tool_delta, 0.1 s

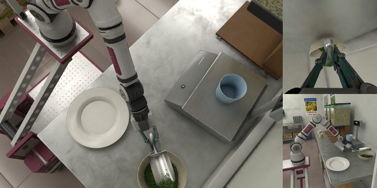R 50 1000 115, 34 62 -71, 94 -23 24, 17. Camera 1115, 0 95 31, 100 0 0

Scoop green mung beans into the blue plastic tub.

R505501495498487499483
